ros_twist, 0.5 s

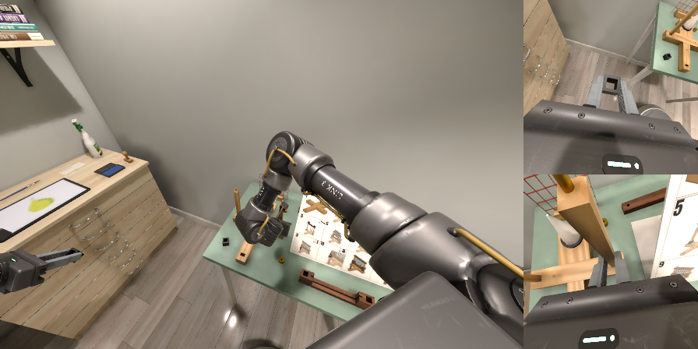R 520 -283 882, 50 -51 -70, -71 -70 1, 15. L 564 378 1026, 54 -48 -70, -66 -75 0, 26. Base. Head -23 39. Camera 129 -33 1522, 71 -30 -63, -39 -92 0

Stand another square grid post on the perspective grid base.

right_twist: {linear: {x: 0.000, y: -0.001, z: -0.008}, angular: {x: 0.01, y: 0.00, z: 0.01}}
right_gripper: {position: 0.000}
left_twist: {linear: {x: 0.000, y: 0.000, z: 0.000}, angular: {x: 0.00, y: 0.00, z: 0.00}}
left_gripper: {position: 0.001}
cmd_vel: {linear: {x: 0.000, y: 0.000}, angular: {z: 0.000}}
head: {pan: 0.00, tilt: 0.00}
